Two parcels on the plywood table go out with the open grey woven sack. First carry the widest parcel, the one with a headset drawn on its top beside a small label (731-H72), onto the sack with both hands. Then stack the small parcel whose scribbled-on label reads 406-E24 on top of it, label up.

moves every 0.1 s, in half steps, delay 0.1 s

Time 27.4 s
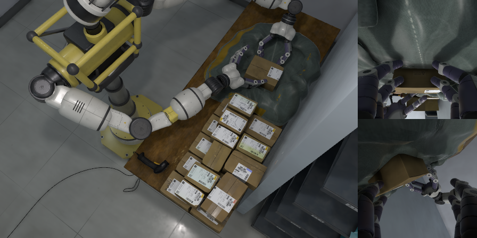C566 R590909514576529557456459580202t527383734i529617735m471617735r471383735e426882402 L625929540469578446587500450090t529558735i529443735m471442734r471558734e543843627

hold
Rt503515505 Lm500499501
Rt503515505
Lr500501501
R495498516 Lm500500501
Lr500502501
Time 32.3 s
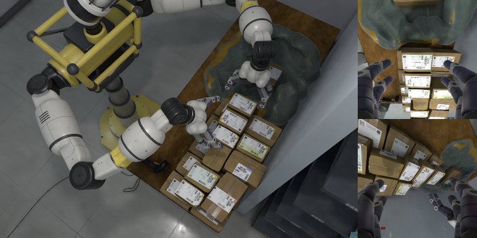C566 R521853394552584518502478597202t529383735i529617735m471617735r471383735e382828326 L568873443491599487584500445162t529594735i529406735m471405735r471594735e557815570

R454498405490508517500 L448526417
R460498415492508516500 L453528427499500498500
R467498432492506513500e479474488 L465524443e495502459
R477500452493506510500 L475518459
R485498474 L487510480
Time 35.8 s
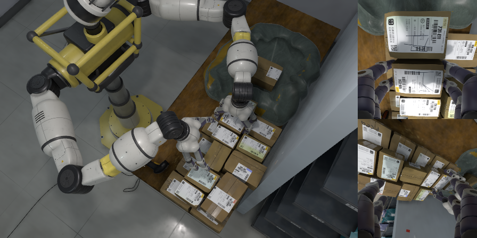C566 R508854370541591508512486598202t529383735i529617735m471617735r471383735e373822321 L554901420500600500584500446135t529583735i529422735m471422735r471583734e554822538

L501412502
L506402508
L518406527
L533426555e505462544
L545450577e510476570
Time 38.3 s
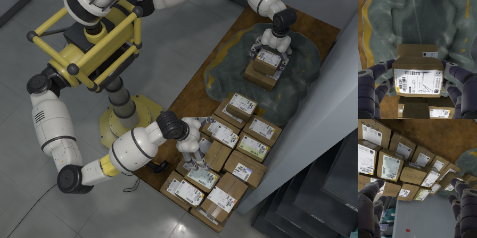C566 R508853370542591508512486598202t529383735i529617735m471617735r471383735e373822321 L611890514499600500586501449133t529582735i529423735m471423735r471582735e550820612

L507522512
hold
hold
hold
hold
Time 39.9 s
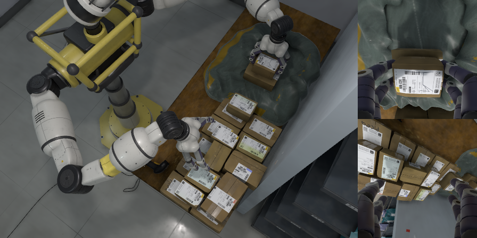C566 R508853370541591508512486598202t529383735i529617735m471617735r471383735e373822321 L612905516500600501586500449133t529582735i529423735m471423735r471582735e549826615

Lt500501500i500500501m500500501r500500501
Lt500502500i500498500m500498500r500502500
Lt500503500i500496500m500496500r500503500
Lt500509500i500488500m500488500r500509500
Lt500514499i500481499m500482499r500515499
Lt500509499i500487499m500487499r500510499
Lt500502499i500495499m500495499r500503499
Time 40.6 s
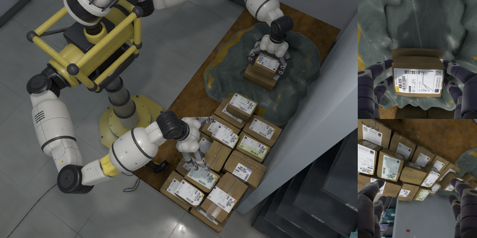C566 R508853370541591508512486598202t529383735i529617735m471617735r471383735e373822321 L612905516500600500586500449159t529594735i529410735m471410735r471593735e549826615

Lt500498500r500498500
hold
hold
hold
L500490500
L500472500
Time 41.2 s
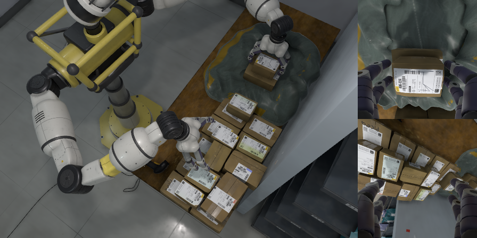C566 R508853370541591508512486598202t529383735i529617735m471617735r471383735e373822321 L612905516500600500586500449165t529595734i529405735m471405734r471596734e549826615

L500446500
L497422502e500474497
L492408503e499466498
L488406507e499466498
L481410512
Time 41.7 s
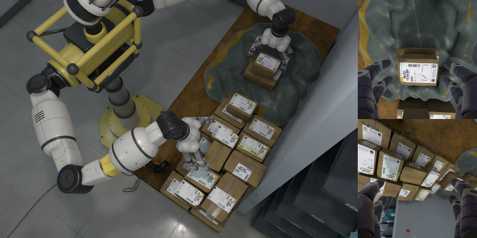C566 R508853370542591508512486598202t529383735i529617735m471617735r471383735e373822321 L612890517501600500586499449165t529595734i529405735m471405734r471596734e549821616

L474412515
L469424518
L468436517
L477460512
L489484506
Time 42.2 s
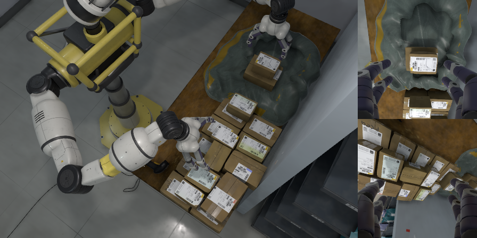C566 R508853370542591508512485598202t529383735i529617735m471617735r471383735e373822321 L605869521501600499586498449165t529595734i529405735m471405734r471596734e547816620

hold
hold
L500500500
hold
hold
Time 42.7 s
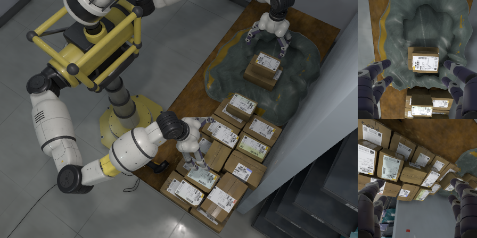C566 R508853370541591508512486598202t529383735i529617735m471617735r471383735e373822321 L604867521500600500586500449165t529595734i529405735m471405734r471596734e547815619

hold
hold
hold
hold
hold
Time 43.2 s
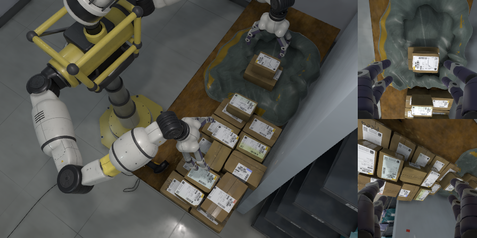C566 R508853370541591508512486598202t529383735i529617735m471617735r471383735e373822321 L604867521500600500586500449165t529595734i529405735m471405734r471596734e547815619

hold
hold
hold
hold
hold
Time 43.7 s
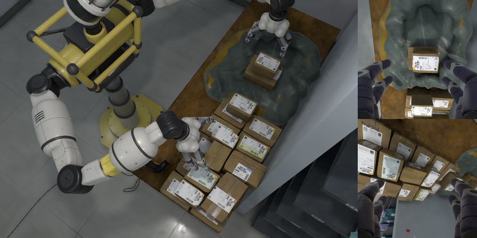C566 R508853370541591508512486598202t529383735i529617735m471617735r471383735e373822321 L604867521500600500586500449165t529595734i529405735m471405734r471596734e547815619

done
